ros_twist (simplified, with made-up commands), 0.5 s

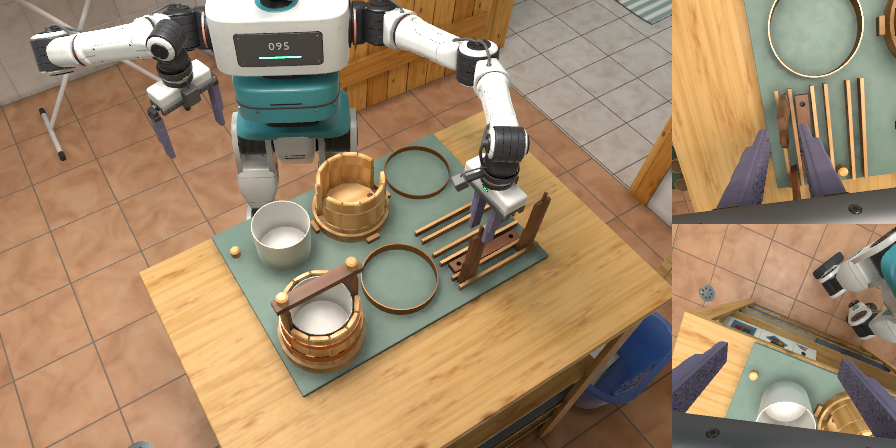R 340 -190 279, 0 0 -100, -69 73 0, 128. L 582 423 222, 0 0 -100, -87 -49 0, 33. Base. Camera 1320 127 1282, -58 -1 -81, 2 100 -2

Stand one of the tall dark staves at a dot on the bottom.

right_twist: {linear: {x: 0.000, y: 0.000, z: 0.000}, angular: {x: 0.00, y: 0.00, z: 0.00}}
right_gripper: {position: 0.128}
left_twist: {linear: {x: 0.002, y: 0.000, z: -0.110}, angular: {x: 0.00, y: 0.00, z: 0.00}}
left_gripper: {position: 0.033}
cmd_vel: {linear: {x: 0.000, y: 0.000}, angular: {z: 0.000}}
